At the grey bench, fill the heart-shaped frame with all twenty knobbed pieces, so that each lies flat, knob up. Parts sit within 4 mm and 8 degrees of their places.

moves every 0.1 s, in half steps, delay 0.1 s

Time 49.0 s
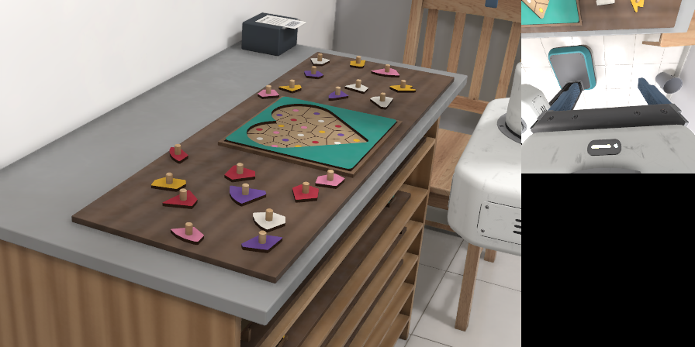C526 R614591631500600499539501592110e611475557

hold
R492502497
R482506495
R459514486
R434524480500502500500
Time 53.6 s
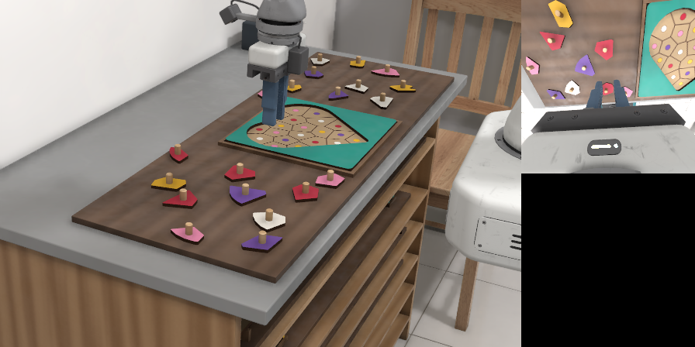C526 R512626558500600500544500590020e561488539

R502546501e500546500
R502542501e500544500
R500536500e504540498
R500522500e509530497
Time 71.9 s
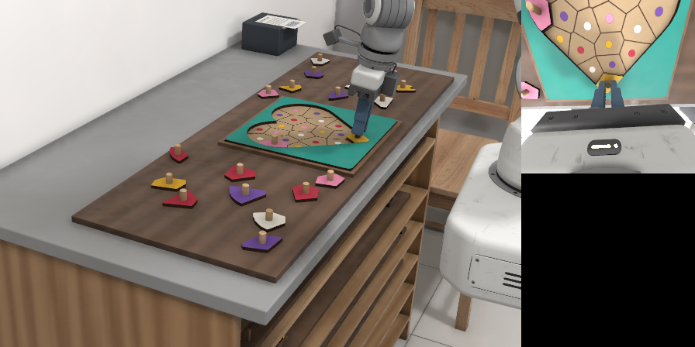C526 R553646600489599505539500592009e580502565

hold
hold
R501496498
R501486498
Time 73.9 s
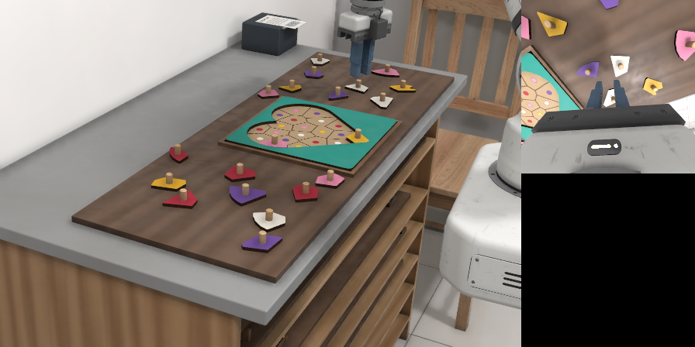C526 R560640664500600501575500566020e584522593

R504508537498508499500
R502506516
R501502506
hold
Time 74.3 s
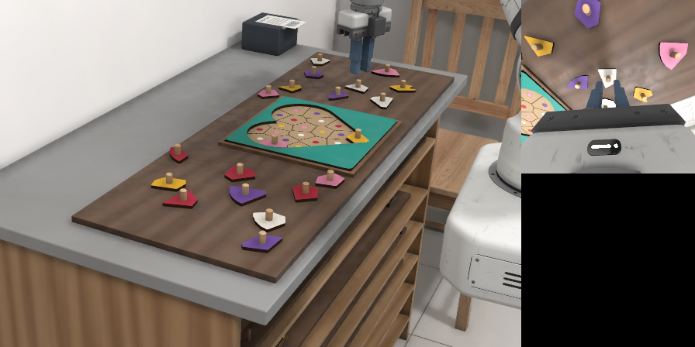C526 R561642671501600499578500562020e584529599

hold
R500502500
R500512500
R500524500
R500534500
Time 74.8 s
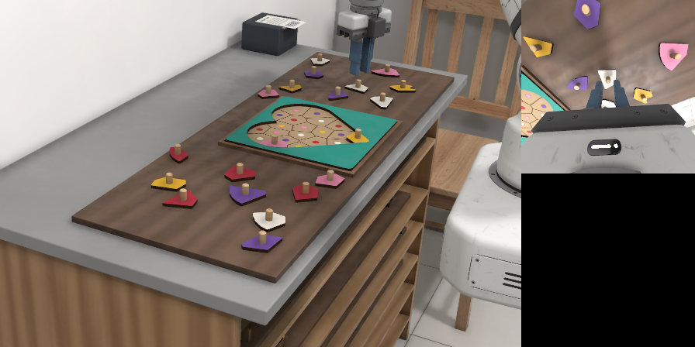C526 R561643671500600500578500562020e584529599

R500534500500500500489
R500524500
hold
R500502500
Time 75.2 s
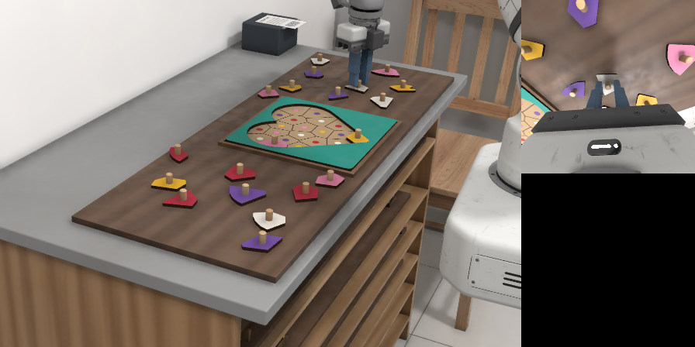C526 R561649671500600500578500562020e583532601

hold
hold
hold
R500500500500500500497
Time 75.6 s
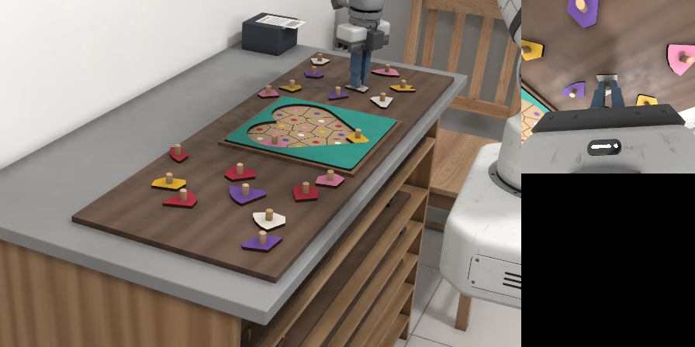C526 R561649671500600500578500562010e583533601

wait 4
R501488498
R501474498
R501458496
R497450491500498500500
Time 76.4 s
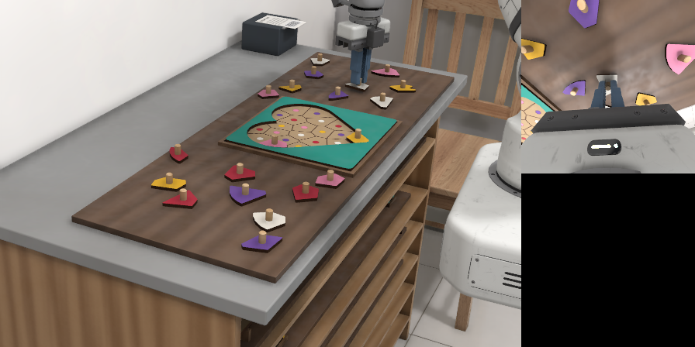C526 R561647671500600500578500562009e583531600

R492458473500490500500
R487474448500482500500
R482490420500472500500
R476496399500466500500
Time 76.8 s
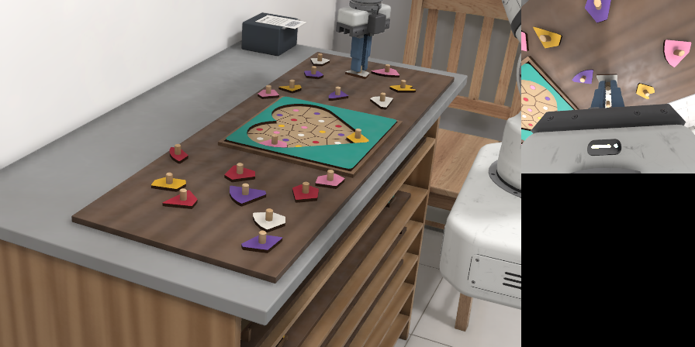C526 R559639666500600500574500567009e584524595

R472500384500460500500
R471500379500458500500
R472500377498456499500
R470500376498456499500
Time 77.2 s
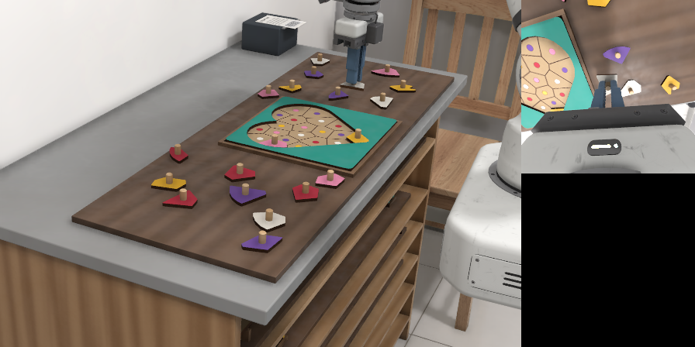C526 R554639644500600501555499584009e581514583

R470500376498456499500
R469500378500456500500
R473500380499458502500
R474502386497460501500
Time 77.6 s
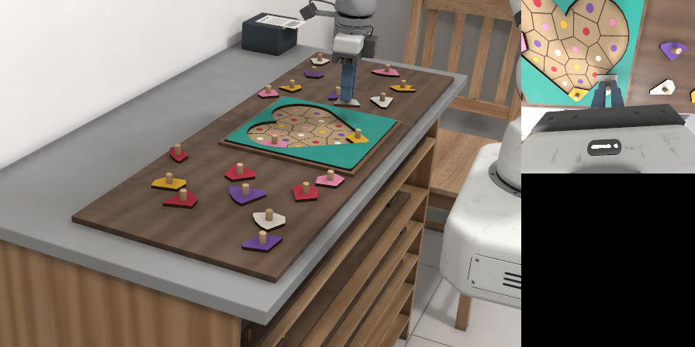C526 R548639620501600501527499596009e578506571

R477506405498466499500
R480510426500474500500
R488520453499484502500
R495528475497492501500
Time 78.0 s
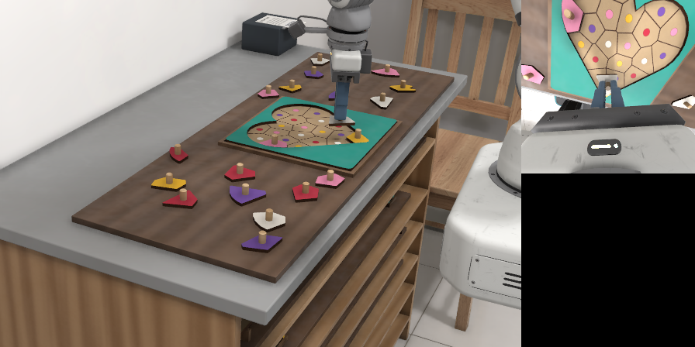C526 R543640600501600501503499600009e575502561

R498528492
R499520497
hold
R500502500
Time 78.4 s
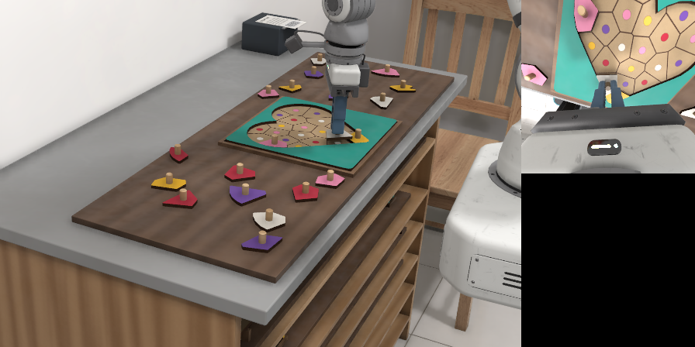C526 R543645597501600500499500600009e572504563

hold
hold
hold
R500502500
R503504499502498501500
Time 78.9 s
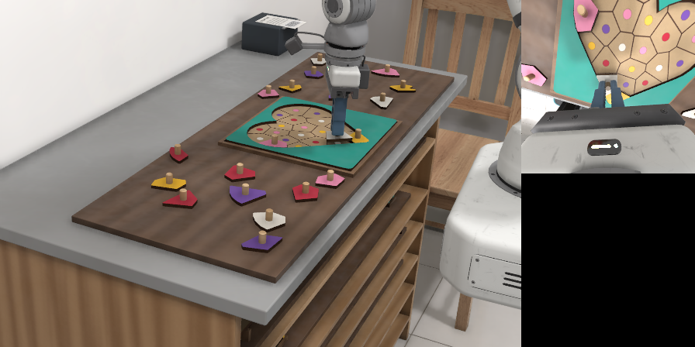C526 R543645597500600499499501600009e572504563

R503506499
R501508498
R500508500
R503506499
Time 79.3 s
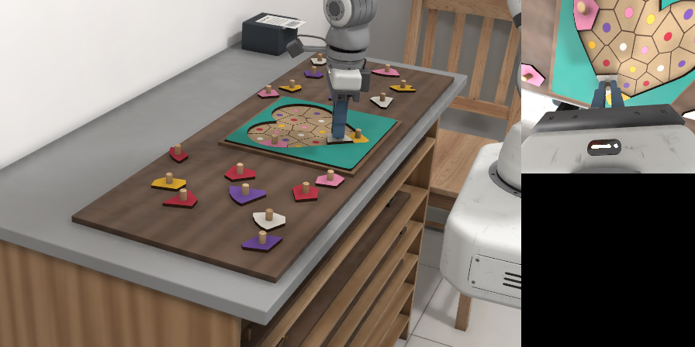C526 R543646597500600500498500600009e572505564

R506502499
hold
R501502498
hold
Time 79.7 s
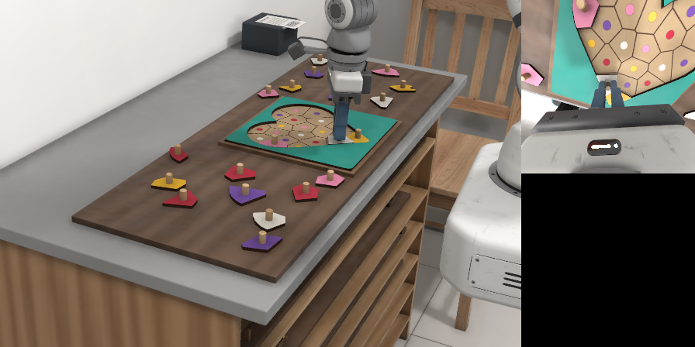C526 R543647596500600500498500600009e572505564

R501502498
R500502500
hold
hold
R500502500500500500511
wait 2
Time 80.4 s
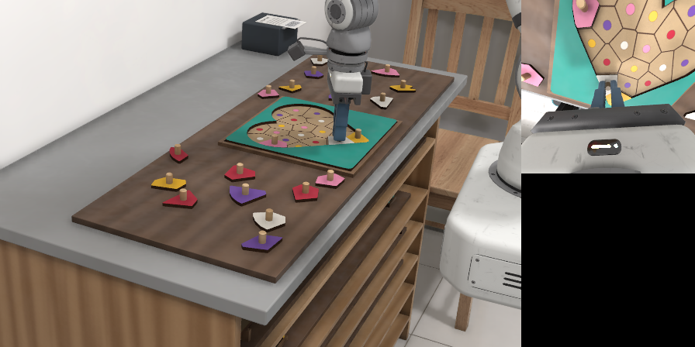C526 R544647596500600500498500600012e572505564

hold
R500494500
R500482500
R499470497500498500500
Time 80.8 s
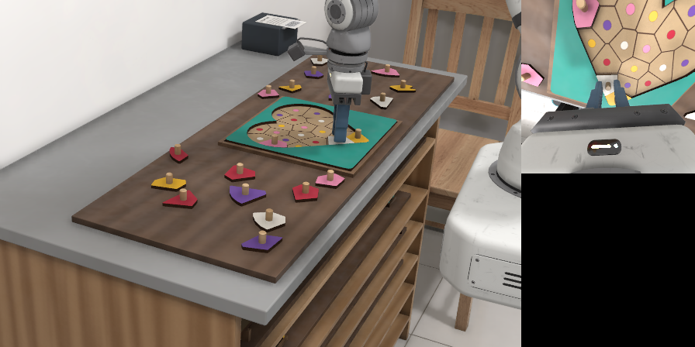C526 R543647596500600500498500600020e572505564

R498460492500494500500
R492466476500484500500
R483480454500470500500
R472494430498454499500
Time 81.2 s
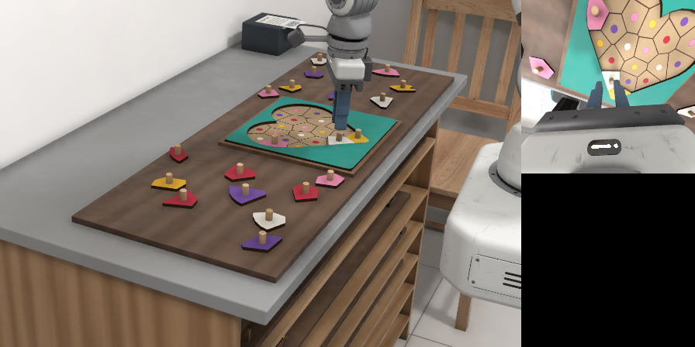C526 R543640593500600500491500600020e575501559

R464500408498438499500
R458500391500428500500
R454500382500424500500
R454500382500422500500
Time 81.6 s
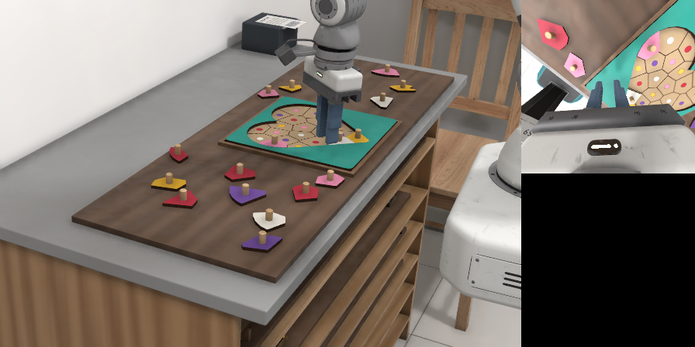C526 R535640575500600500450500587020e572499550

R454500382500420500500
R454500382499420502500
R454500379497420501500
R453500381498420499500
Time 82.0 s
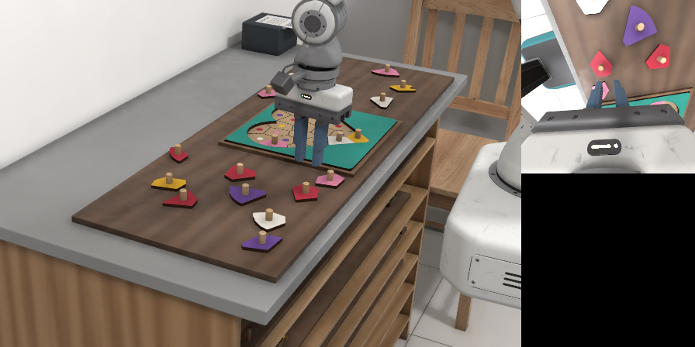C526 R526640551500600501412500548020e567498538

R453500381498420499500
R453500381499422502500
R454500379497422501500
R457500389497426501500
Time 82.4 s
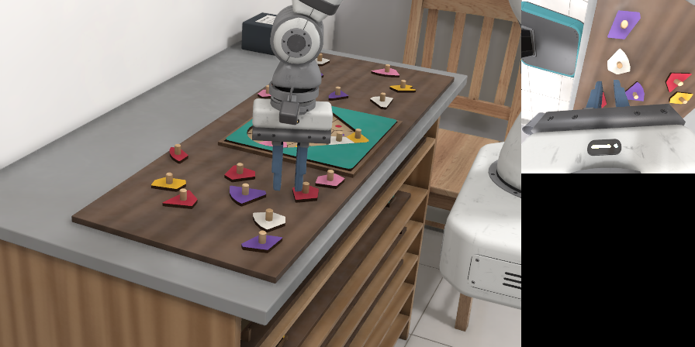C526 R517640528500600501400500496020e562499526

R461504404497436501500
R472506428499452502500
R480508450500468500500
R489506473500482500500
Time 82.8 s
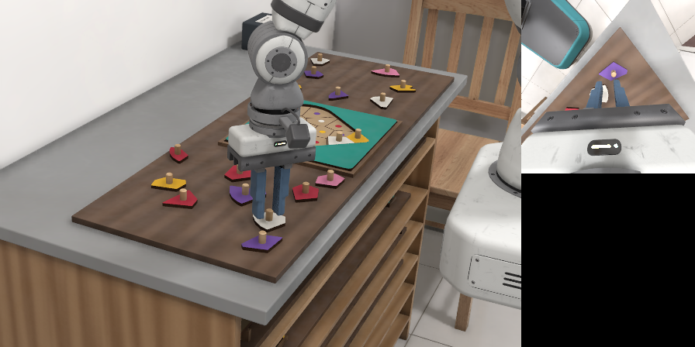C526 R510641510500600501410501456020e558502516

R495504489
hold
hold
R498512499
R498526499
